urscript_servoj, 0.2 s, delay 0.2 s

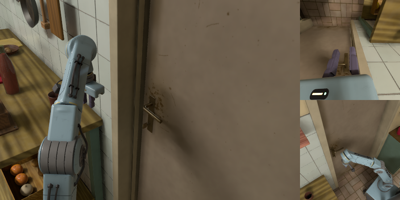R joints -37 22 3 44 -58 145 -21, 437 298 1145, 2 3 -100, -5 100 3, 27. Torso joints 302. Base. Camera -29 -312 1660, 68 48 -56, 61 -79 7
servoj([-0.6426, 0.3926, 0.0452, 0.7751, -1.0126, 2.5235, -0.3687])
rq_move(160)
set_torso([0.302])
set_base([0.000, 0.000, 0.0000])

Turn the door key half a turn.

servoj([-0.4590, 0.2952, 0.0848, 1.0900, -0.5964, 1.9401, -0.2664])
rq_move(177)
